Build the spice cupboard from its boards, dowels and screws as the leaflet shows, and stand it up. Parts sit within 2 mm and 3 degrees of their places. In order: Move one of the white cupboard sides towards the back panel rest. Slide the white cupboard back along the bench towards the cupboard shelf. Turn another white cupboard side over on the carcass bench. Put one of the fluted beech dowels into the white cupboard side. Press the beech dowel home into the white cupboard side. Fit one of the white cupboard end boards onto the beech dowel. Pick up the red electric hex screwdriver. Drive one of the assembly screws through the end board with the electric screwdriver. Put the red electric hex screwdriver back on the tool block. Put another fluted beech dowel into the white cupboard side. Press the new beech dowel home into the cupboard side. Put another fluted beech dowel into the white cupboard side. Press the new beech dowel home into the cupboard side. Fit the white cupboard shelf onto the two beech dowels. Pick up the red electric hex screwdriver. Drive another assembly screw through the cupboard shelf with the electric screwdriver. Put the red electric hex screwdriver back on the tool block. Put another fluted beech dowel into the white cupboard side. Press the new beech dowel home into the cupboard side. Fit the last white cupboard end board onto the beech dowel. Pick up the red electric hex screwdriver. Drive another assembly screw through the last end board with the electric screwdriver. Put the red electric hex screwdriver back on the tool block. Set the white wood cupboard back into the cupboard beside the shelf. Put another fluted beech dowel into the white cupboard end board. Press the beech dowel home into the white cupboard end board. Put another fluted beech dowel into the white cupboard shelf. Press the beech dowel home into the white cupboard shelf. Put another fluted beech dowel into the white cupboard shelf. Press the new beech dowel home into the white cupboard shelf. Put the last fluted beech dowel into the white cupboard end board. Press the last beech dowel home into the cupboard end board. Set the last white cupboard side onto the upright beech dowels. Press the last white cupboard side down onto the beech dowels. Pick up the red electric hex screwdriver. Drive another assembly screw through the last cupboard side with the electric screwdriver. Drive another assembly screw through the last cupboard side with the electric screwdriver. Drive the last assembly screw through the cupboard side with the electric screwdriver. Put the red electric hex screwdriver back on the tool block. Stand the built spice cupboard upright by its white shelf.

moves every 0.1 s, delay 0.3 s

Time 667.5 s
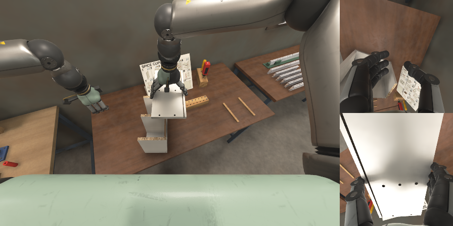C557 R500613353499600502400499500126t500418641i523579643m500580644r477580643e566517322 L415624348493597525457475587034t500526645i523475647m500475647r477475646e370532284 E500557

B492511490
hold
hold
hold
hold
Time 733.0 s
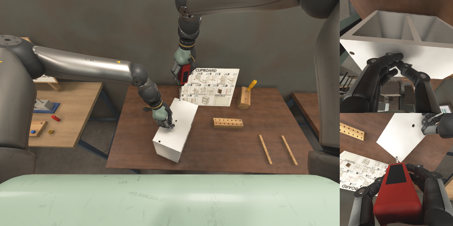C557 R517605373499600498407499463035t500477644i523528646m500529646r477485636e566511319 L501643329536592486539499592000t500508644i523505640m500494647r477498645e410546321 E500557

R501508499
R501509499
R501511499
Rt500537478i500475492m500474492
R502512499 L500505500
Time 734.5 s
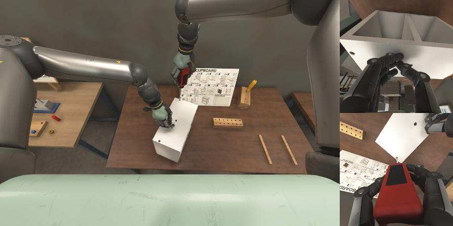C557 R517609374499600499408499462035t500478643i523528646m500531646r477485636e565514321 L501643330536592486539499592000t500508644i523506640m500494647r477498645e410546322 E500557

hold
R501512498
hold
R501512498
hold
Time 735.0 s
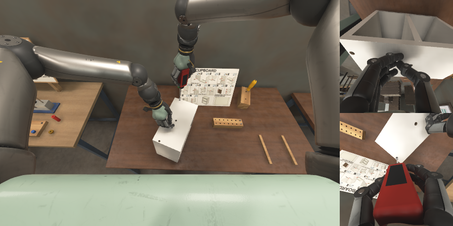C557 R517610374499600499408499461035t500478643i523528646m500531646r477485636e565514321 L501643330536592486539499592000t500508644i523506640m500494647r477498645e410546322 E500557

R501512498
hold
R501512498
hold
R501512498
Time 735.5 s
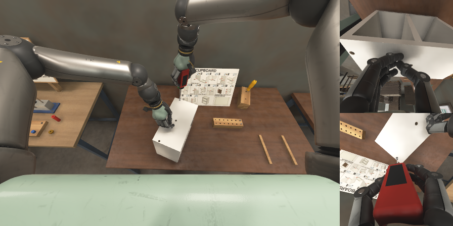C557 R517611374500600499408499461035t500478643i523528646m500531646r477485636e566515321 L501643330536592486539499592000t500508644i523506640m500494647r477498645e410546322 E500557

R501512498
R501512498
R501512498
R501512498
R501512498
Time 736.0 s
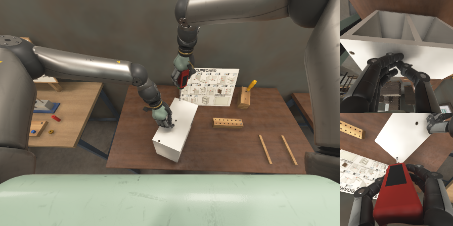C557 R517612374500600499408499461035t500478643i523528646m500531646r477485636e566515321 L501643330536592486539499592000t500508644i523506640m500494647r477498645e410546322 E500557

R501512498
R502512498
R502513498
hold
R501513498
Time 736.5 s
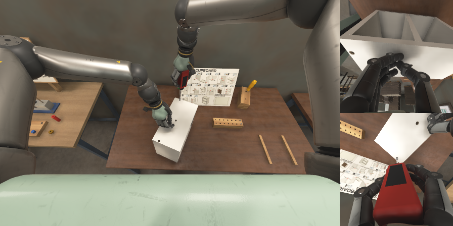C557 R517612374500600499408499461035t500478643i523528646m500531646r477485636e565515322 L501643330536592486539499592000t500508644i523506640m500494647r477498645e410546322 E500557

hold
R501513498
R501513498
R501513498
R501513498
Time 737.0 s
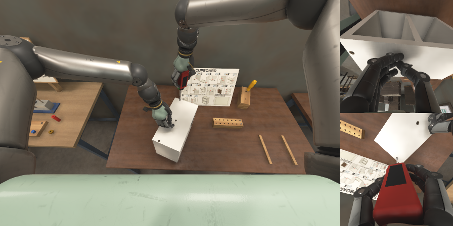C557 R517613374500600499408499460035t500478643i523528646m500531646r477485636e565516322 L501643330536592486539499592000t500508644i523506640m500494647r477498645e410546322 E500557

R502513498
R502513498
R501514498
hold
R501514497
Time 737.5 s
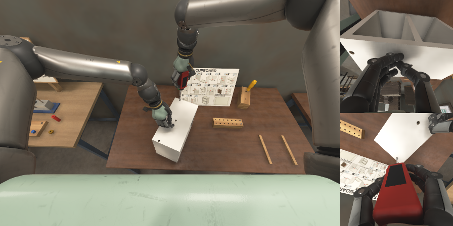C557 R517614374500600499408499460035t500478643i523528646m500531646r477485636e565516322 L501643330536592486539499592000t500508644i523507640m500494647r477498645e410546322 E500557

hold
R502514498
R502514498
hold
R501514497
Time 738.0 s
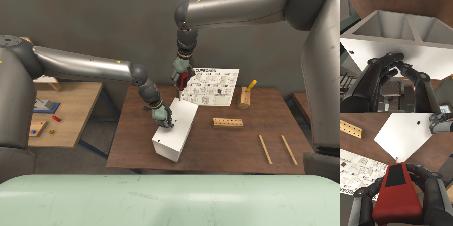C557 R517614374500600499408500460035t500478643i523527646m500531646r477485636e565517322 L501643330536592486539499592000t500508644i523507640m500494647r477498645e410546322 E500557

hold
hold
hold
hold
hold
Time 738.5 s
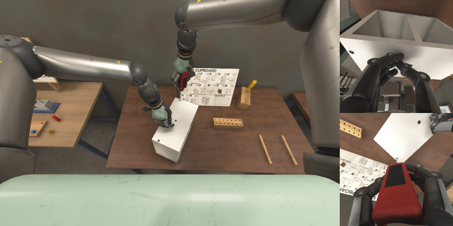C557 R517615375500600499409500460035t500478643i523527645m500531646r477485636e565517322 L501643330536592486539499592000t500508644i523507639m500494647r477498645e410546322 E500557

R502511497
hold
hold
hold
hold
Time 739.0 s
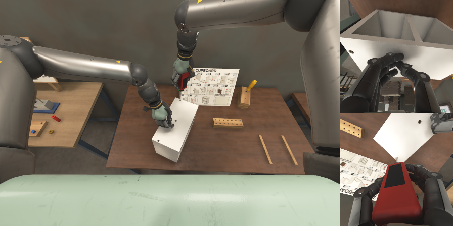C557 R517616374500600500409500459036t500478643i523527645m500531646r477486636e566517322 L501643330535592486539499592000t500508644i523507640m500494647r477498645e410546322 E500557

hold
hold
hold
R501503496498500500500
R501497496498496500500
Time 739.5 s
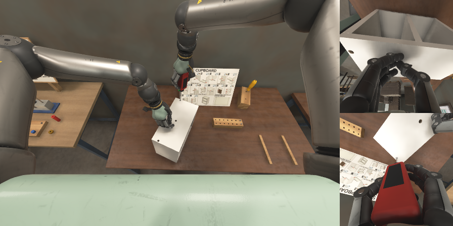C557 R517616374500600500409500459036t500478643i523526645m500531646r477486637e566517322 L501643330536592486539499592000t500508644i523507640m500494647r477498645e410546321 E500557

R501488497498498501500
R501479498
R500476497
R501482498
R501490499
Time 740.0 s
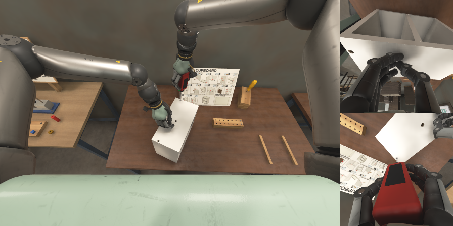C558 R517615373500600499412500452036t500478643i523528646m500531646r477486636e566515320 L501643329536592486539499592000t500508644i523506640m500494647r477498645e410546320 E500557

hold
hold
Rt500536480i500474491m500472492r500500501
hold
R502499499
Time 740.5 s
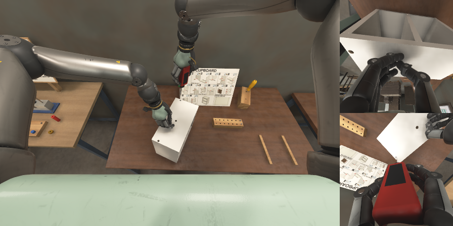C557 R517607373499600498411499454036t500478643i523528646m500531646r477485636e566512319 L501643329536592486539499592000t500508644i523507640m500494647r477498645e409546321 E500557

R502500499
hold
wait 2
R511499498500499500500 L492503500499498501500
R524500496500498500500e516496496 L481500502500495503500e491494496
R538501495500498500500e528496494 L468496504500491506500
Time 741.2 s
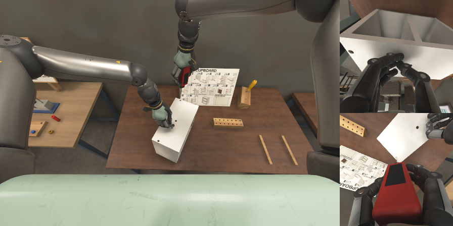C558 R517607373499600498411499454036t500478643i523528646m500531646r477485637e566512319 L501643329536592486539499592000t500508644i523507640m500494647r477498645e409546321 E500557

R548502492501497500500e537498492 L457492506501488508500
R556503491501496500500e546505491 L450488508502486508500
R560503490500496500500 L446485508503485508500
R561504491500496500500r500499499 L446485509504484509500
R562504492500496500500e542510485 L445486510504483509500
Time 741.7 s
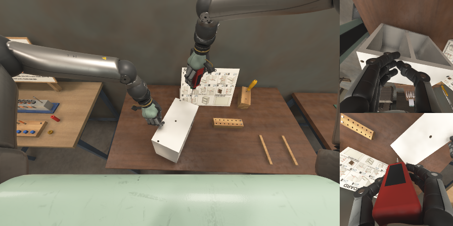C558 R535608371500600499414499450036t500478643i523528646m500531646r477485637e578510315 L485641332528596492525501597000t500508644i523498645m500494647r477498645e402541316 E500557

R560503492500496500500 L446487510504484508500
R560504492500496500500 L446487510505484508500
R561504491501496499500 L446486510505484508500e480492478
R561503491501497499500e530510480 L445486509506484507500e480492476
R561503491501497500500e528514482 L445487509507484507500
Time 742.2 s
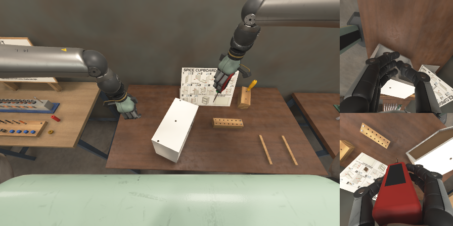C558 R569611367499600499418498443036t500478643i523528646m500531646r477485637e604514307 L454633339514599506494495600000t500508644i523498646m500494647r477498645e385535304 E500557

R560503491500496500500 L447487509507484506500
R561503492500496499500 L452488509506486505500
R560505492500496499500 L460491507505488505500
R558512492501496499500e516518489 L470493505504491504500
R554521493501497499500e515525492 L481495503503495502500
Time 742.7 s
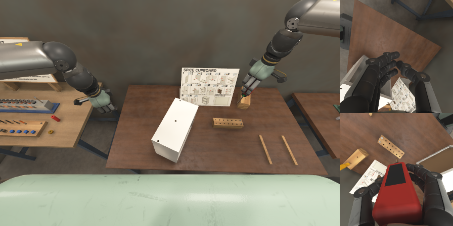C558 R605614363498600500422499437036t500478643i523528646m500531646r477485637e623520293 L422626345498598520464480591000t500508644i523498646m500494647r477498645e370533286 E500557

R541536493500498500500e510529499 L491497501502498501500
R526549496500498500500e505532505 L498499500501499501500
R511557498e502536508 L500500499
R502558499e500540509 L499500499
R498553499e497536510
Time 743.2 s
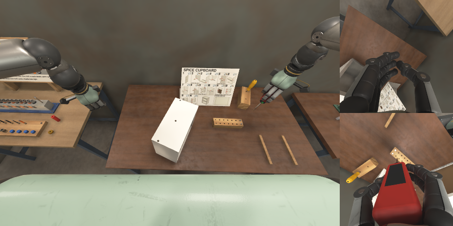C557 R629627360498600500426499433036t500478643i523528646m500531646r477485637e630530289 L413623348492597524457475587000t500508644i523498646m500494647r477498645e367534282 E500557

R498544499e494525511
R498531499
R498519499
R498508499
hold
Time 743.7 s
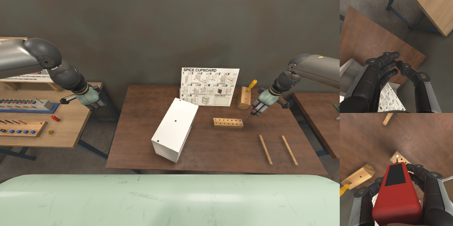C558 R631656360498600500426499432036t500478643i523528646m500531646r477485637e630548293 L413623347492597524457475586000t500508644i523498646m500494647r477498645e367533281 E500557

R499498499
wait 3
R498497498
R497497499
R498497499
hold
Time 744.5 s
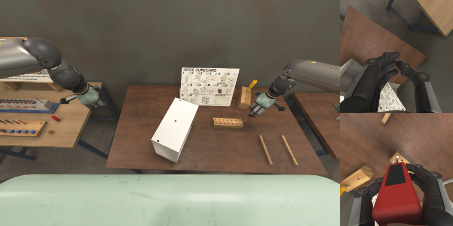C558 R631660360498600501426499432036t500478643i523528646m500531646r477485637e629551294 L413623347492597524457475586000t500508644i523498646m500494647r477498645e367533282 E500557

hold
R499503497501501499500
R498508496
R499508496
R499505499
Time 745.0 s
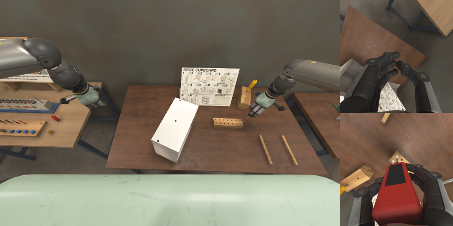C558 R630660360499600501426500432036t500478643i523528646m500531646r477485637e629551294 L413623347492597524457475586000t500508644i523498646m500494647r477498645e367533282 E500557

R499503499
R499502499
R500503498
R500503498
R499504498
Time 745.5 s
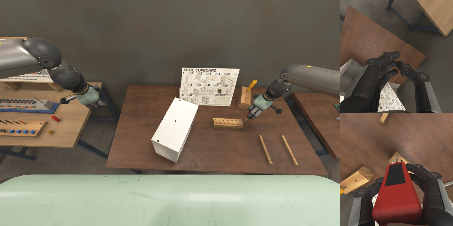C558 R630664359499600501426500433036t500478643i523528646m500531646r477485637e629553294 L413623347492597524457475586000t500508644i523498646m500494647r477498645e367533282 E500557

R499505499
hold
R501503498
R500496498
R500490498t500535481
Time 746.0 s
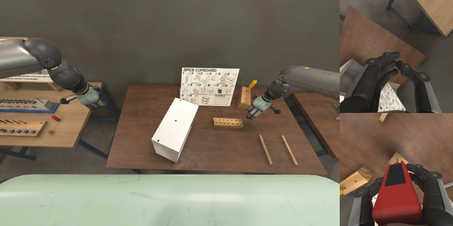C557 R630666360499600501426501433036t500478643i523528646m500531646r477485637e629554295 L413623348492597524457475586000t500508644i523498646m500494647r477498645e368533282 E500557

R500484499
R499482498
R499481498
R499482498
R499481499
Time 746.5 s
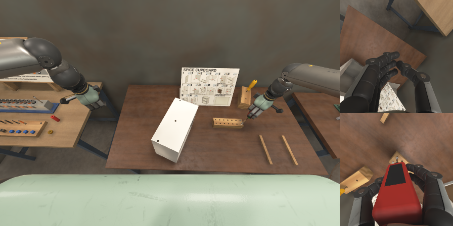C558 R630663359499600501426500433036t500478643i523528646m500531646r477485637e629552293 L413623347492597524457475586000t500508644i523498646m500494647r477498645e367533281 E500557

R499480499
R499480499
R499484498
R499489499
hold
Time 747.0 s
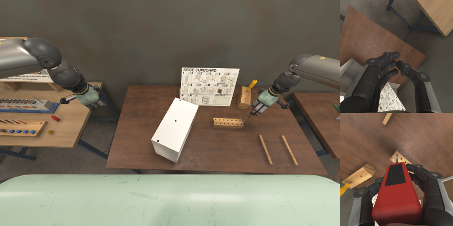C558 R630653359499600502426501433036t500478643i523528646m500531646r477485637e631548291 L413623347492597524457475586000t500508644i523498646m500494647r477498645e367533282 E500557

hold
hold
R495488498 L509501500499502499500
R490476496 L520502502497505498500
R484463496e501483496 L533503504496509498500e519491527
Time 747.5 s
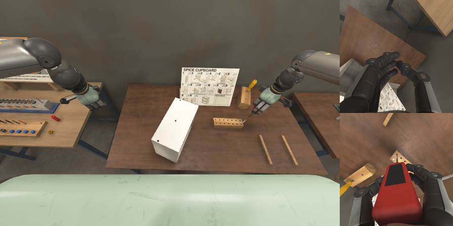C558 R630650359499600501426500433036t500478643i523528646m500531646r477485637e632547290 L413623347492597524457475586000t500508644i523498646m500494647r477498645e367533282 E500557

R481456495e501480496 L543504506495512497500e525492533
R478451495e500480497 L551504507494513496500e530494536
R478450495e498478498 L555505508494514495500e533497536
R477449495e495473500 L556506508494515494500e534500534
R476449494e492468501 L557506508494515494500e536503532
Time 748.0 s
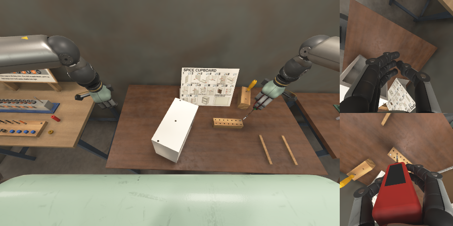C558 R623634358499600502426501433036t500478643i523528646m500531646r477485637e633541287 L430626350499598518469483594000t500508644i523498646m500494647r477498645e374531292 E500557

R476449494e489464501 L556506508495515494500e537504530
R476449494499499500500e487464501 L555505508496515493500e537506527
R471452494500498500500e484462501 L555505508496515492500e538508525
R465457492499497500500e482464502 L556506508496515492500e540510523
R458466491499496500500e480469504 L555506508497514493500e542511521
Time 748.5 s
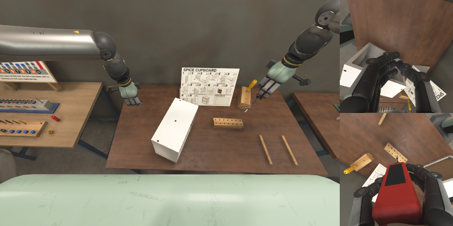C558 R611607355500600502426501433036t500478643i523528646m500531646r477485637e631526284 L461629355512599505496495600000t500508644i523498646m500494647r477498645e393531310 E500557

R452476490499494500500e480473506 L557506508497514492500e544512519
R448486489500493500500e481481510 L556506508497514491500e545513516
R446493489500492500500i500473490e482488513 L555506508498514491500
R446498489499491501500e481492516 L548505507499512492500
R445499490499491501500e478492518 L541503506499510493500
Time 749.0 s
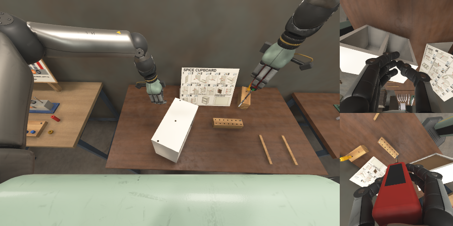C558 R590590352500600501431501427036t500478643i523528646m500531646r477485637e623508284 L493633359525596492523502597000t500508644i523498646m500494647r477498645e415536322 E500557

R444498489500491500500e476492519 L529503503500508495500
R445498489500491500500e475492519 L517502501500505496500
R445499489500492501500e472493520 L507500500
R445500489500492501500e470494520
R445502489500493501500e467496521
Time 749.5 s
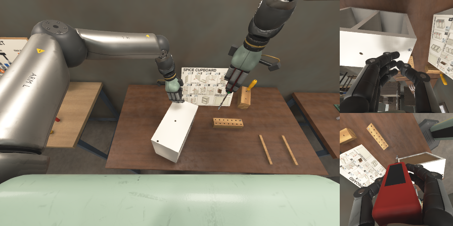C558 R561589346500600501444501417036t500478643i523528646m500531646r477485637e612502291 L516635363534593484542500591000t500508644i523498646m500494647r477498645e436541326 E500557

R446504489500494501500e465498521
R448508489499496500500e463501522
R448510489500497500500e461503522
R451511490e462505520
R455511491e465506517
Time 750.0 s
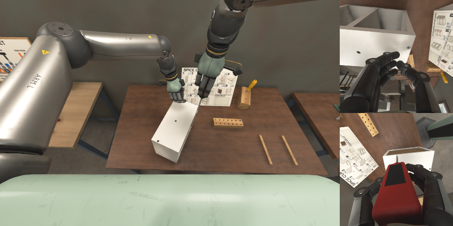C558 R532591341499600501455500410036t500478643i523528646m500531646r477485637e596499301 L518635363535592483543500590000t500508644i523498646m500494647r477498645e438542327 E500557

R466509492500500501500e472506512 L500499498
R478506494e482504507
R490502497
hold
hold
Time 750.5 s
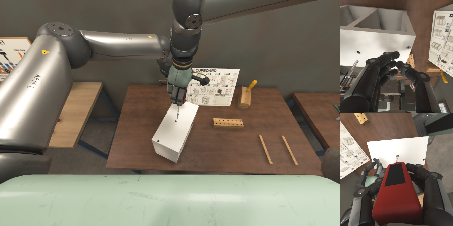C558 R509598337499600501457500410036t500478643i523528646m500531646r477485637e576501311 L518635363535592483543500590000t500508644i523498646m500494647r477498645e439542326 E500557

hold
hold
hold
R501501499 L499508499
R502504499499500500500 L500517500
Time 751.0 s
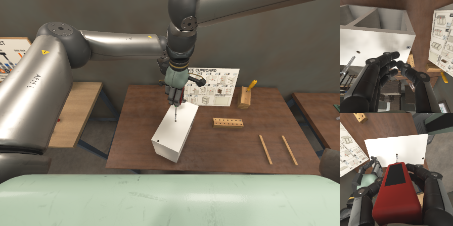C558 R508599337499600501457500410036t500478643i523528646m500531646r477485637e575501311 L518635363535592483543500590000t500508644i523498646m500494647r477498645e438542327 E500557

R502505499 L500518500
R502504500 L500515500
R501502499 L499511499
L498512498
hold
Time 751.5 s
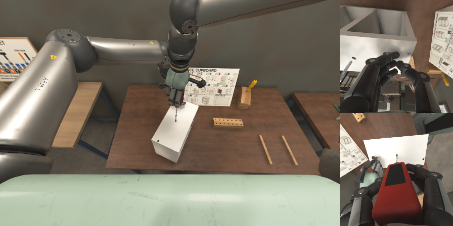C558 R508601337499600500457499410036t500478643i523528646m500531646r477485637e576503312 L518642364535592483543500590000t500508644i523499645m500494647r477498645e440545327 E500557

L499510501
hold
hold
hold
hold
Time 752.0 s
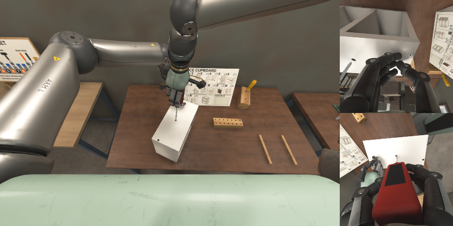C557 R509601338499600500457500410036t500478643i523528646m500531646r477485637e576503314 L518643365535592484543499590000t500508644i523503641m500494647r477498645e441547328 E500557

R501498500
R501499501
hold
hold
hold
R500499502500499500500
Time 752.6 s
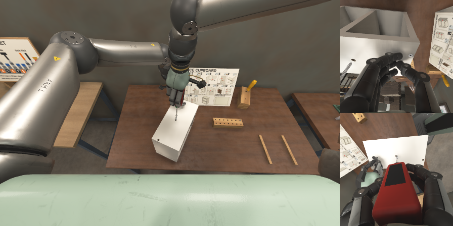C557 R509602338499600500457500410036t500478643i523528646m500531646r477485637e576503314 L518643365535592484543499590000t500508644i523504641m500494647r477498645e441547328 E500557

R500499503
R500500503 L499508499499500500500
R500500501
R500501500500500501500
R500502500
R500503500
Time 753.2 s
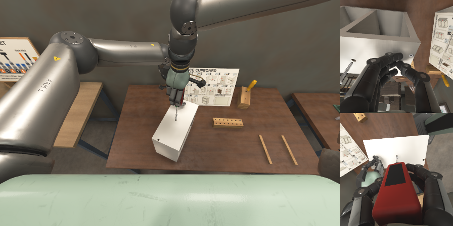C557 R509602339499600500458500409036t500478643i523528646m500531646r477485637e576504314 L518643365535592484543499590000t500508644i523505640m500494647r477498645e441547328 E500557

R500504500
R500506500
R500507500
R500507500
R500508500
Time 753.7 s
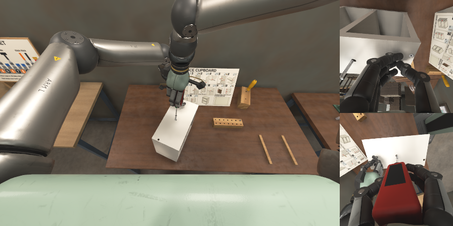C557 R509604339498600500458499409036t500478643i523528646m500531646r477485637e576505314 L518643365534593485543499590000t500508644i523505640m500494647r477498645e441546328 E500557

R500509500
R501508499
R501510499
R501512499t500536480i500476493
R502513500
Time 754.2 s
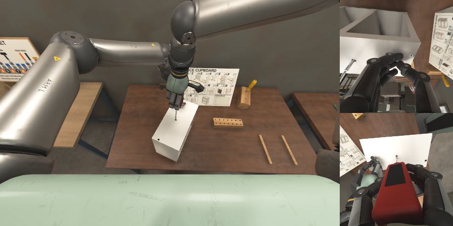C557 R509608339498600500458499409036t500478643i523528646m500531646r477485637e576507316 L518643365534593485543499590000t500508644i523505640m500494647r477498645e441547328 E500557

R502513500
hold
R501513499
R501514499
hold
